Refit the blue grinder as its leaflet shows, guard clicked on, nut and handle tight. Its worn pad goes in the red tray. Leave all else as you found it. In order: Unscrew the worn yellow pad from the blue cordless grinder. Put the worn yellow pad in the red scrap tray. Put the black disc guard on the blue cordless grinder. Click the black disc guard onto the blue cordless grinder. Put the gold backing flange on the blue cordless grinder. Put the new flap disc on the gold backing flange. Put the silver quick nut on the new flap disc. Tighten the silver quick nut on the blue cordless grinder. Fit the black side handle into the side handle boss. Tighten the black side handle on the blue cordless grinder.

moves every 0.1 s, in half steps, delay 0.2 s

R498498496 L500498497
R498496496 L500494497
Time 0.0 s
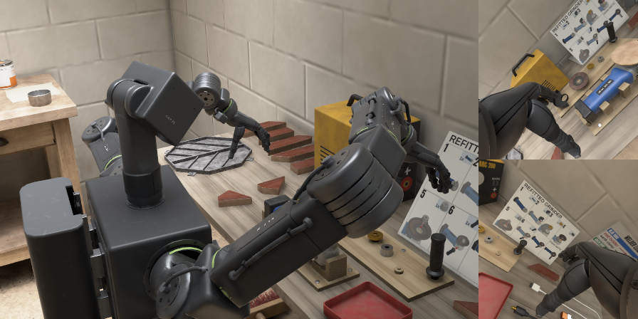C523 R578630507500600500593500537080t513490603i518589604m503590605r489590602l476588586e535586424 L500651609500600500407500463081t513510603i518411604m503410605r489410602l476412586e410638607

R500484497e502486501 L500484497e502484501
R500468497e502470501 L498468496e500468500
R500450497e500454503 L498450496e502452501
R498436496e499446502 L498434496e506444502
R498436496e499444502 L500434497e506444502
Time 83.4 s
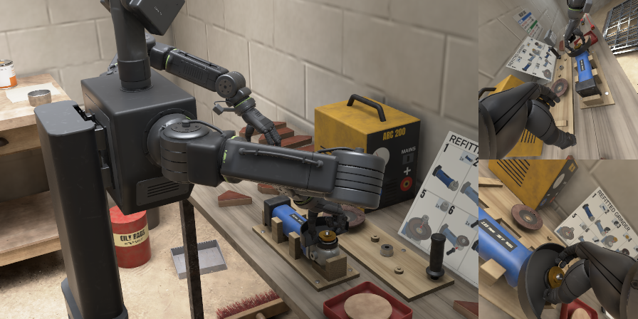C523 R543684562503600497589499546048t512509604i520569605m505570605r492534553l482533547e546612486 L507665640500600500416500554062t513498604i517424605m503423605r490423602l477424591e422599679

R498480499l500500501
R500468500m500499500r500500501l500500501
R500454500l500500501
R506446516r500499501e506462509
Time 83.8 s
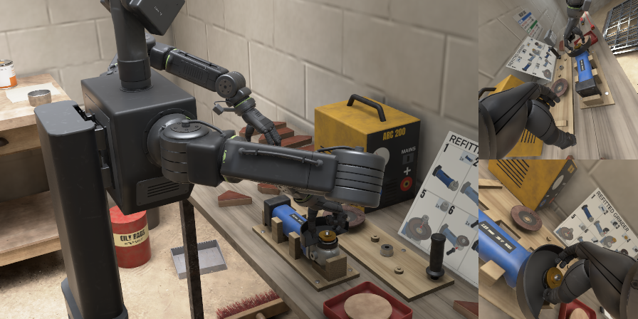C523 R543682562503600497589499546048t513509604i520569605m505570605r492534554l482533549e546612486 L507665640500600500416500554062t513498604i517424605m503423605r490423602l477424591e422599679

R516444543502500501500l500500501e512444542
R529456577e519432584
R540472604502502501500e520444607
R544484622e516466619
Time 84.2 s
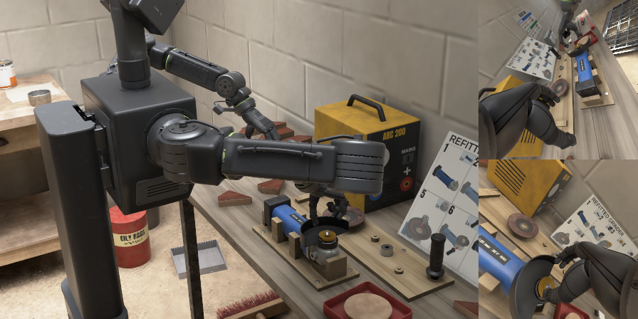C523 R546674567503600497589499546047t513509604i520569605m505569605r492534556l482533550e547604490 L507665640500600500416500554062t513498604i517424605m503423605r490423602l477424591e422599679

R547492628502502501500e509488619
R547494631e503500617
R549498632504502501500e497510615
R548510627
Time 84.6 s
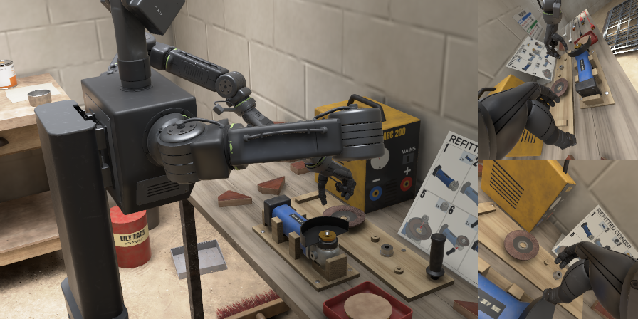C523 R553672587502600497589500545047t513509604i520569605m505569605r492534556l482533550e549600509 L507665641500600500416500554062t513498604i517424605m503423605r490423602l477424591e422599679

R545534617504502501500
R535564593504502501500
R522588562
R513594531
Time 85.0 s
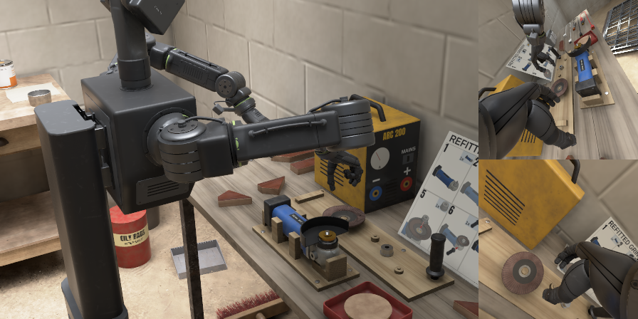C523 R561676607500600498590501544047t513509604i520569605m505569605r492534556l482533550e548604526 L507665641500600500416500554062t513498604i517424605m503423605r490423602l477424591e422599679

R505584511
R500562500503500500500
R498540496
hold
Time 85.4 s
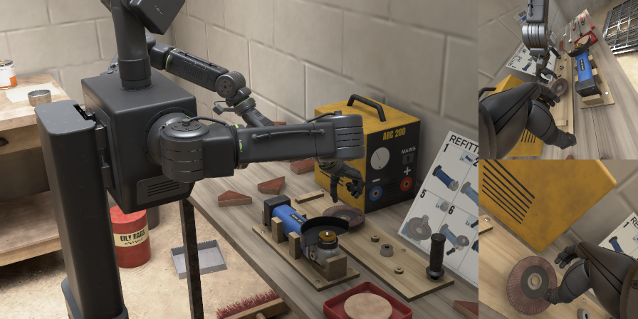C523 R562690611500600499590500544047t513509604i520569605m505569605r492534556l482533550e546614532 L507665640500600500416500554062t513498604i517424605m503423605r490423602l477424591e422599679

R500508497
hold
hold
hold
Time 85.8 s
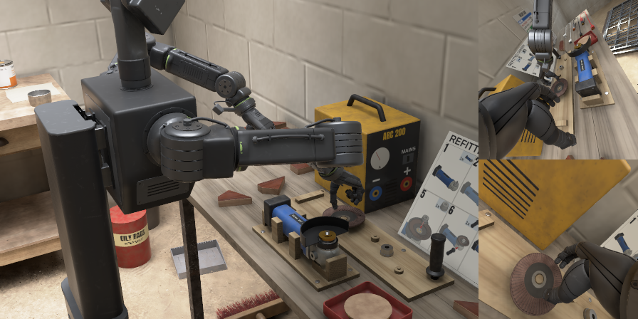C523 R562692611500600500590500544047t513509604i520569605m505569605r492534556l482533550e545616532 L507665640500600500416500554062t513498604i517424605m503423605r490423602l477424591e422599679

hold
Rt500495501i500507500m500503500r500500501
Rt500482499i500521496m500514498r499501512l501500504
Rt499470492i499531490m499524495r498520535l499506525
Rt499468486i498529487m499531490r497557537l495535537
Rt498477486i498520489m499526488r499572517l491566519
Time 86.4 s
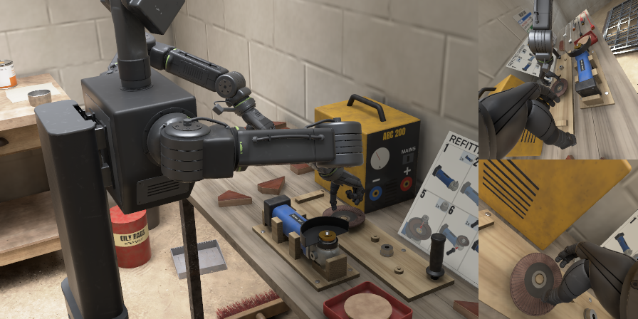C523 R562692611500600500590500544071t513497605i520584603m505578605r491533564l483532554e545616532 L507665640500600500416500554062t513498604i517424605m503423605r490423602l477424591e422599679

Rt501489490m499517490r500552498l493564494
hold
Rt501499498r500510495l500512488
R500502497t500501501r500504498l501503496
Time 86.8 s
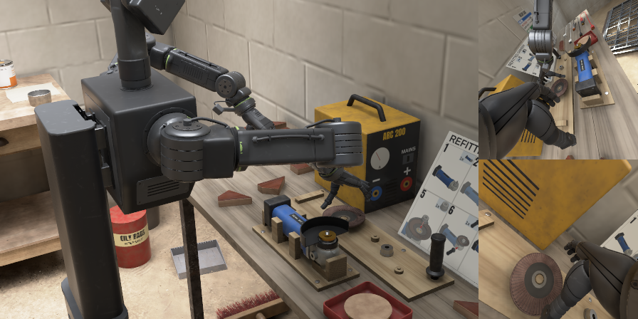C523 R562692611500600500590500544080t511470591i518609591m504608593r489601593l474593582e545616532 L507665640500600500416500554062t513498604i517424605m503423605r490423602l477424591e422599679

R501514496t500503503i500498502m500499501
R501532496t500501502i500499501m500498502
R501548496t500503503i500497502m500499501
R500556497t500499500i500499500m500499501
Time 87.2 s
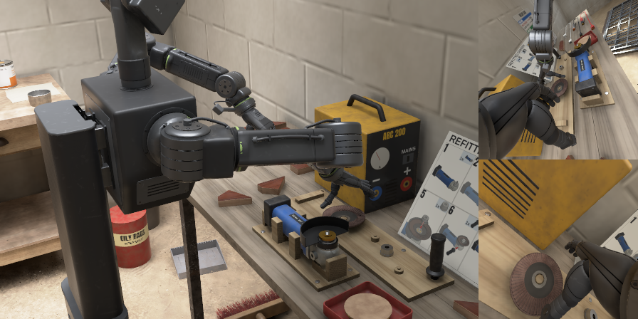C523 R562694611500600500590500544080t513471591i518609591m503610591r490609589l475604571e545617532 L507665640500600500416500554062t513498604i517424605m503423605r490423602l477424591e422599679

R500552497t500499499
R500542497i500501499
R500528497
hold
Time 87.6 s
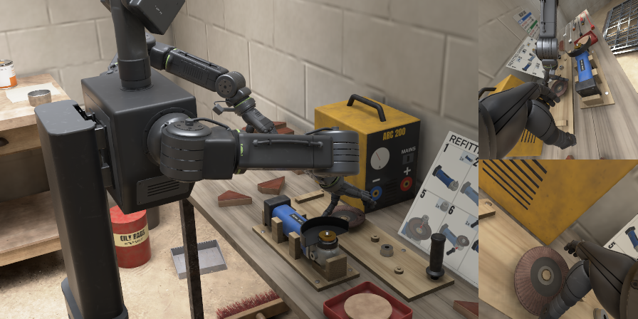C523 R563702611500600500590500544080t513471591i518607592m503609593r490609589l474604571e544623533 L507665640500600500416500554062t513498604i517424605m503423605r490423602l477424591e422599679

hold
hold
hold
Rt500502502i500499501m500497502r500497502l500499501
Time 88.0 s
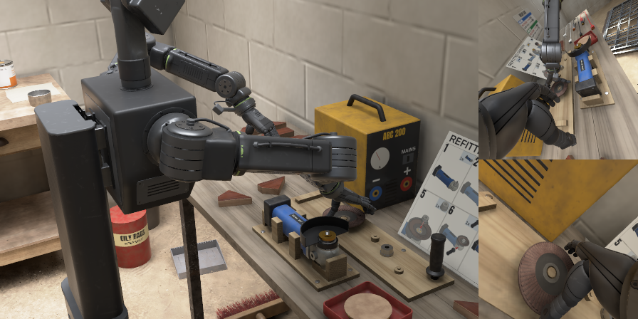C523 R563705611500600500590500544080t513470591i518608591m503609593r490609589l474604571e543625534 L507665640500600500416500554062t513498604i517424605m503423605r490423602l477424591e422599679

Rt500508506i500493506m500491506r500492506l502495506
Rt500512508i500489508m500488508r500489509l502492508
Ri500488508m500489508r500489508l501492508
Rt500499500i500499500m500502498r500496502l500496504
Rt500499499
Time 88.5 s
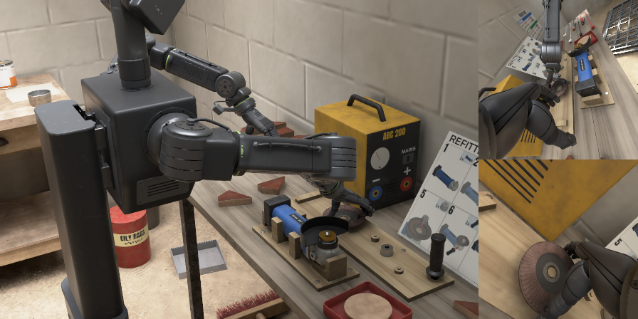C523 R563705611500600500590500544080t512476595i518603596m503601598r490602595l476599576e543624534 L507665640500600500416500554062t513498604i517424605m503423605r490423602l477424591e422599679

Rt500500499r500502499
Rt500504502i500496502m500498501r500498502l500497502
hold
Rm500497502
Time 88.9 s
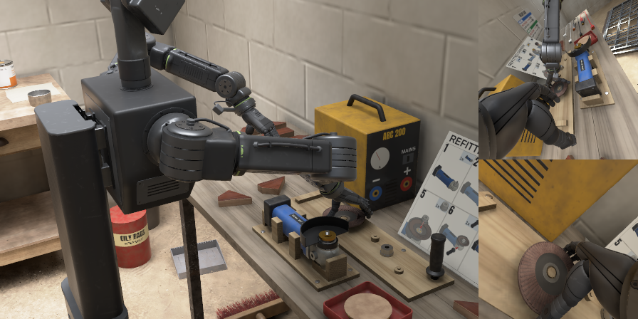C523 R563705611500600500590500544080t512475594i518603595m503602597r490598597l476595580e543625534 L507665640500600500416500554062t513498604i517424605m503423605r490423602l477424591e422599679

hold
R500500497i499495503
Rm500498501
Rt500507503i499492504m500496502
R500498497t500508504i500491504
Rt500510504i500489505m500494502r500498501l500498501
R500498497t500510504i500488505m500493502
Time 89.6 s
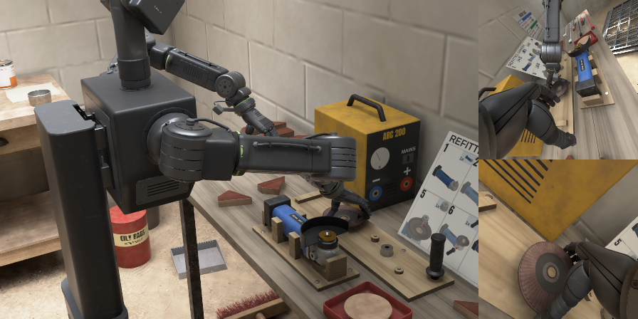C523 R563705611500600500590500544080t513479597i517602596m503600599r490595599l476593582e543625534 L507665640500600500416500554062t513498604i517424605m503423605r490423602l477424591e422599679

R498496499t500511504i499487506
Rt499512504
R498494499t499513504i499486506m501493502
R500494497t499514505i500485506m501492503
R500492497t499514505r500496501
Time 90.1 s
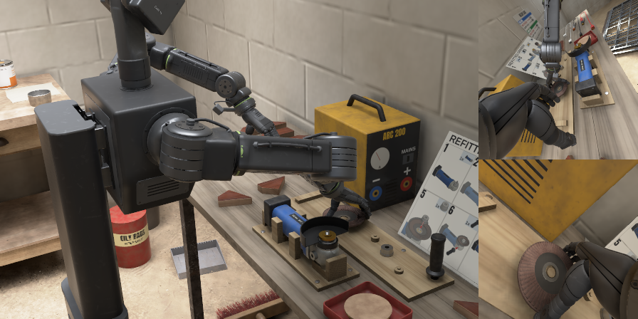C523 R563704611500600500590500544080t513481598i518602597m503599599r490594600l476591583e543624534 L507665640500600500416500554062t513498604i517424605m503423605r490423602l477424591e422599679

R500490497t499515505i499484506m501491502r500495501
R500486497t499517505i499484506e503488500
R498484496e503486502
R498486496t499519506i499483506r500498501
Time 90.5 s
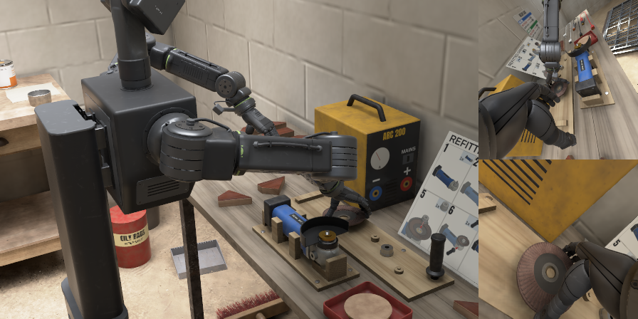C523 R563703611500600500590500544080t513480598i518601597m503598600r489592600l476591583e544623533 L507665640500600500416500554062t513498604i517424605m503423605r490423602l477424591e422599679

R500490497t499520506m500491502
R500494497
Rt499521506r501496501
hold
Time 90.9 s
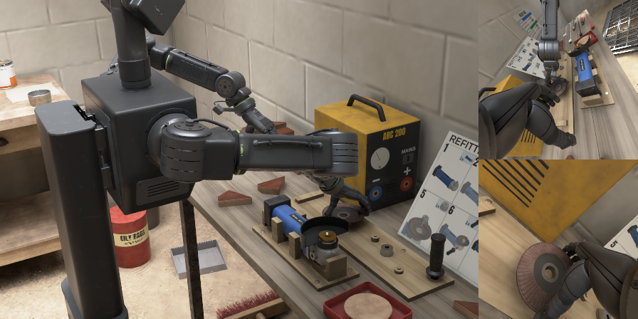C523 R563702611500600500590500544080t513480598i518601597m503598600r489592601l476591583e544622533 L507665640500600500416500554062t513498604i517424605m503423605r490423602l477424591e422599679

hold
R500480497
R500462497502500501500
R500438497
R498422496t499520506m501491502
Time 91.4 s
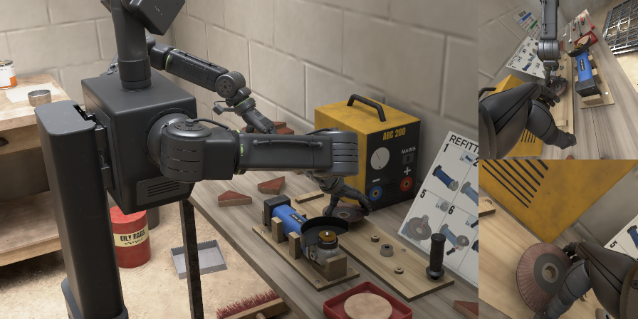C523 R563700611500600500590500544080t512480598i518601597m503598600r490592601l476591583e544621533 L507665640500600500416500554062t513498604i517424605m503423605r490423602l477424591e422599679

R495406489503500500500e514442480
R492398480503498500500
R486400461t499519506i498483506r500495502
R481410440502498501500
